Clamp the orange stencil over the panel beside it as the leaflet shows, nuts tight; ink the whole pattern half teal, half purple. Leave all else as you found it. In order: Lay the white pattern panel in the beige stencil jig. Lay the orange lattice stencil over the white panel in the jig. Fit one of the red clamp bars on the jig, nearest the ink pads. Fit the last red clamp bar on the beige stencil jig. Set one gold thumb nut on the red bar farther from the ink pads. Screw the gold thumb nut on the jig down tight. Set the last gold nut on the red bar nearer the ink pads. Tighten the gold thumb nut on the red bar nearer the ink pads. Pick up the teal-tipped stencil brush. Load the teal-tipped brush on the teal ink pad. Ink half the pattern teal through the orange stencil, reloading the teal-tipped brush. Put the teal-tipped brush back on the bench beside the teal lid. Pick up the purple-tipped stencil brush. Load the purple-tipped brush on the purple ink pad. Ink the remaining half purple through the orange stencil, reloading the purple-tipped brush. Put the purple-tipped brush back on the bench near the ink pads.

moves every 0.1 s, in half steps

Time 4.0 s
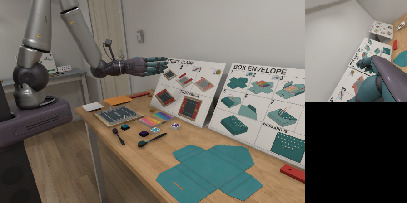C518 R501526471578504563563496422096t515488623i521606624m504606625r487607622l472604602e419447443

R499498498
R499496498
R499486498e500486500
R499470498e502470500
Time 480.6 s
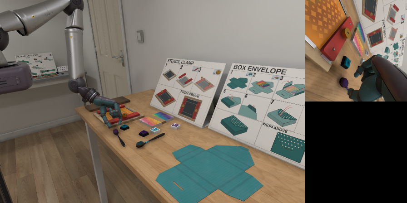C518 R450589456525582448590500543018t515524624i515570625m506544574r490540566l479539560e415461492

R506440483
R504454484
R502468490
hold
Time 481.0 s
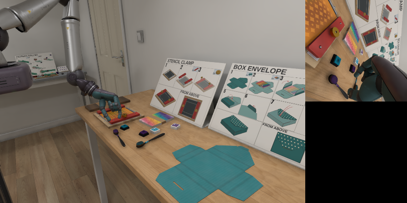C518 R451581454525582448590500543018t515524624i515570625m506544574r490540566l479539560e413452489

R501492496
hold
hold
hold
R499492498
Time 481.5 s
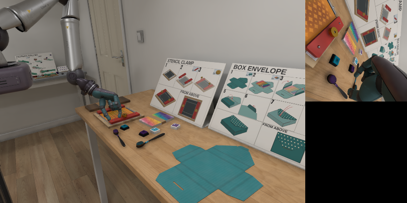C518 R451580454525582448590500543018t515524624i515570625m506544574r490540566l479539560e413451488

R499482498t500494500i500506500
R499462498t500485500i500515500
R500444498
R500426498
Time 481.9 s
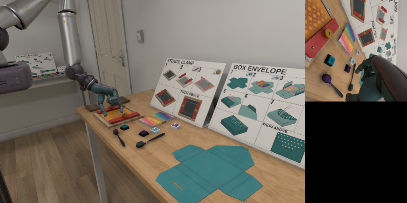C518 R451573454525582448590500543037t515511625i515583626m506544575r490540566l479539560e410446487

R500414498
R499414496
R499424498
R499442498
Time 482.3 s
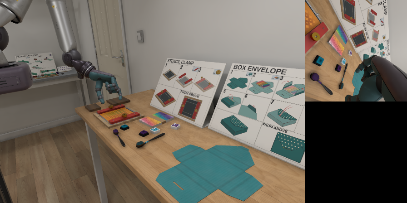C518 R451559454525582449590500543040t515509624i515584625m506544575r490540566l479539560e401431480

R499460498
R500478498
R500490498
hold
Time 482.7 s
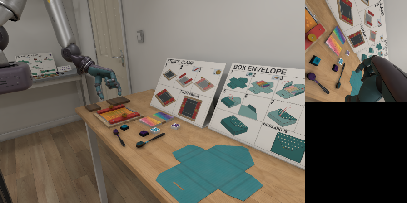C518 R451556454525582448590500543040t515509624i515584625m506544575r490540566l479539560e397426478

hold
hold
hold
hold
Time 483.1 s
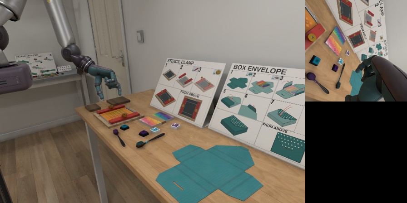C518 R451556454525582448590500543040t515509624i515584625m506544575r490540566l479539560e396426478

hold
hold
hold
hold
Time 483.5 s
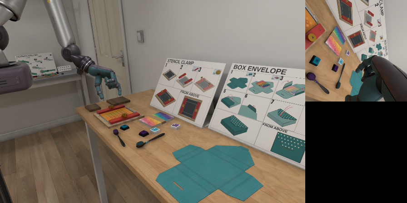C518 R451556454525582448590500543040t515509624i515584625m506544575r490540566l479539560e396426478

done
